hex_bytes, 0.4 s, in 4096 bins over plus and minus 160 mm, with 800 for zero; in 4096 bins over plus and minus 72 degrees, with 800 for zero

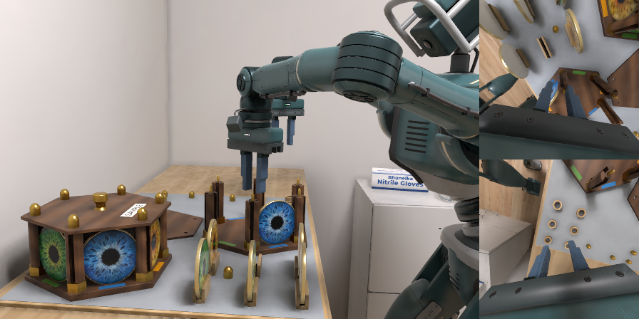R 126 169 1333, 1 100 0, -91 0 -41, 36. L 32 211 936, 0 100 0, -74 0 67, 26. Base. Camera 373, 0 17 99, 100 -1 0

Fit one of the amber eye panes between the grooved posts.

800800800800800800AB9BAA898821810800529C2B800800800
